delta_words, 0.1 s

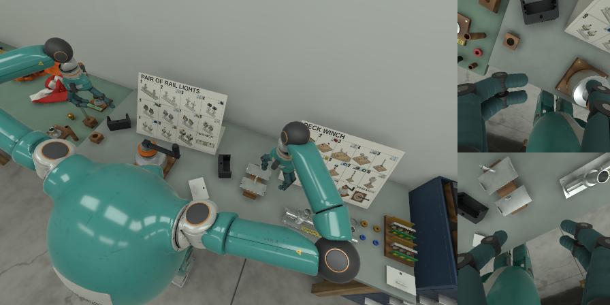R 219 691 376, 1 100 1, 68 0 -74, 70, tips 0 -44 146, 12 43 147, -12 43 147. L -487 691 658, 1 100 0, 100 -1 6, 77, tips 0 79 144, 12 -15 131, -12 -15 130. Base. Camera 954, 7 83 56, 100 -9 0

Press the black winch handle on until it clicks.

done
